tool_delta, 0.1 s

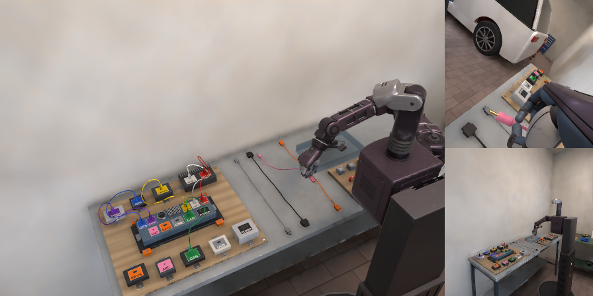R 263 1114 1098, -1 99 -14, -83 -9 -55, 0, tips 14 31 90, 16 45 92, 5 38 53, -9 36 47, -18 35 43. Base. Camera 1311, -4 65 75, 100 6 0

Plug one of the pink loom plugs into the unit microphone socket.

R492504440499484491501t501511493i503488492m500500501r500500500l500500500 B500500500
